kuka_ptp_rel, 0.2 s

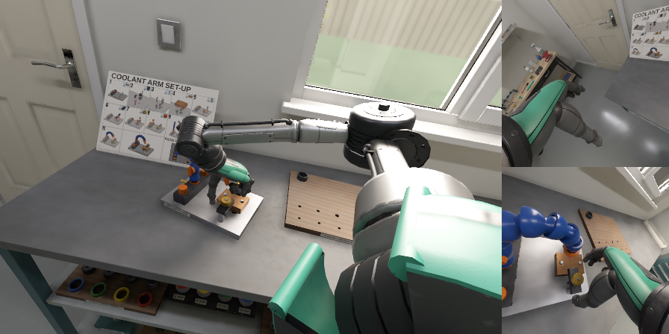R joints 124 75 -124 112 70 -109 144, 418 -440 97, 0 -1 -100, -34 -94 1, 74, tips 14 3 124, 24 92 125, 7 92 125, -9 40 64, -22 39 57. L joints 122 -3 -50 55 51 -112 45, 556 -38 489, 0 0 -100, -100 0 0, 96, tips 15 12 123, 21 -106 124, 4 -106 125, -13 -107 122, -28 -104 102. Torso joints 199. Base. Head -53 26. Camera 136 -74 487, 45 -72 -53, -79 -60 14

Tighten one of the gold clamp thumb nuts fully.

R: PTP_REL {A1 2.55, A2 4.00, A3 -0.59, A4 4.59, A5 -4.69, A6 0.68, A7 -7.76}
R: GRIP(96.0)
R: SET_thumb({thumb_x 0.6, thumb_y -8.7, thumb_z -1.0})
R: SET_index({index_x -0.3, index_y 5.4, index_z -0.8})
R: SET_middle({middle_x 0.2, middle_y 8.0, middle_z 0.2})
R: SET_ring({ring_x -0.4, ring_y -0.2, ring_z 1.3})
R: SET_little({little_x 0.2, little_y -0.3, little_z 1.5})
L: PTP_REL {A1 0.14, A2 -0.06, A3 0.01, A4 -0.21, A5 0.00, A6 0.03, A7 -0.09}
